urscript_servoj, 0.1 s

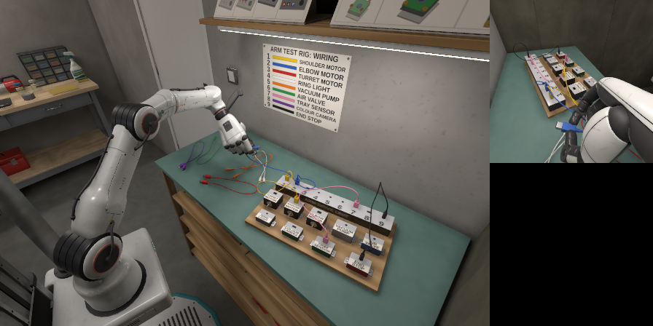R joints -36 44 64 -78 112 130, 703 225 133, 51 -17 -85, -40 -92 -5, 1, tips 23 51 154, 26 81 157, 9 64 88, -14 61 80, -31 59 72. Torso joints 504. Base. Camera 242 -526 731, 38 70 -60, 85 -52 -7
servoj([-0.6258, 0.7688, 1.1161, -1.3536, 1.9627, 2.2775])
rq_move(254)
set_thumb([0.023, 0.051, 0.154])
set_index([0.026, 0.081, 0.157])
set_middle([0.009, 0.064, 0.088])
set_ring([-0.014, 0.061, 0.080])
set_little([-0.031, 0.059, 0.072])
set_torso([0.504])
set_base([0.000, 0.000, 0.0000])

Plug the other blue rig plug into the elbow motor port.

servoj([-0.5943, 0.8328, 0.9751, -1.2897, 2.0875, 2.3673])
rq_move(255)
set_thumb([0.027, 0.071, 0.144])
set_index([0.030, 0.061, 0.145])
set_ring([-0.015, 0.061, 0.080])
set_little([-0.030, 0.059, 0.072])
set_base([0.000, 0.000, 0.0002])
